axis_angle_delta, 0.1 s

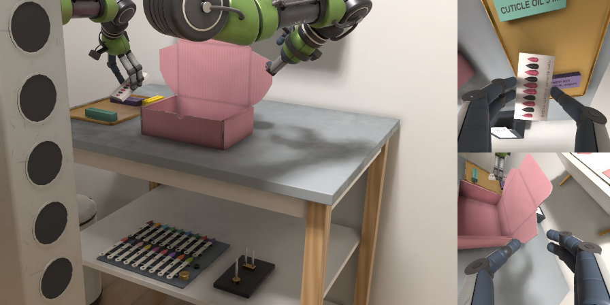R 493 -203 976, 64 69 -35, 66 -26 70, 41, tips 0 -30 145, 12 29 147, -12 29 147. L 557 275 848, 31 -9 -95, 29 96 0, 51, tips 0 34 145, 12 -34 147, -12 -34 147. Base. Camera -609 -677 1170, 83 45 -34, 48 -88 2

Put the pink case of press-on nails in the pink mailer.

right gripper: 4.2; thumb: 0.0 0.0 0.0; index: 0.0 0.0 0.0; middle: 0.0 0.0 0.0
left position: 1.5 -1.2 0.9; rotation: -0.51 -0.38 0.77 26.0; gripper: 3.7; thumb: 0.0 -0.8 -0.1; index: 0.0 0.8 -0.1; middle: 0.0 0.8 -0.1
base: 0.0 0.0 0.0
